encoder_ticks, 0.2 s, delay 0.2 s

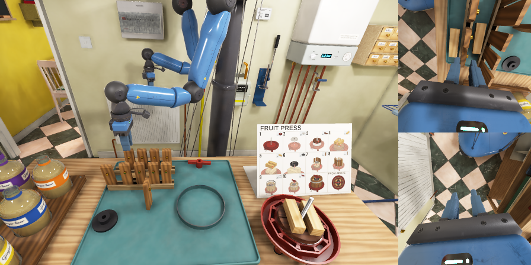R joints 14 -22 133 0 -111 -14, 284 -267 184, 0 0 -100, 0 100 0, 30. L joints 11 13 94 0 -106 -31, 502 300 162, 0 1 -100, 35 94 1, 24. Torso joints 813. Base. Camera 507 968 617, -37 -76 -53, -91 41 5
2209,1803,3559,2048,781,1888,30,2174,2193,3113,2043,837,1690,24,813,0,0,2048

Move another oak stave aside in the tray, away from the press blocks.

2209,1803,3559,2048,781,1887,30,2173,2190,3111,2046,842,1693,24,813,0,0,2048
